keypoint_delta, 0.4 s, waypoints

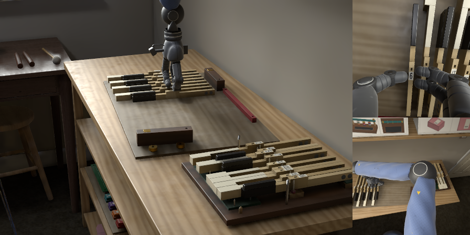R -14 669 1948, 0 100 0, -24 0 97, 15, tips 0 -19 159, 15 18 160, -15 18 161. Base. Camera 714, 0 37 93, 100 1 0

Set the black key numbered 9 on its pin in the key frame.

R500508501502500495500500504t500500500i500500500m500500500 B500500500
